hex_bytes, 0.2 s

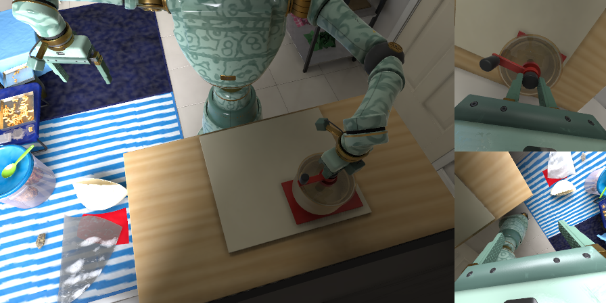R -395 565 517, 0 100 0, -100 0 8, 110. L 260 696 294, -1 100 1, 88 0 47, 31. Base. Camera 940, -3 89 45, 100 3 0

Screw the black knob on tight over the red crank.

8008008008008008000008018018008107F1D6DC6C800800800
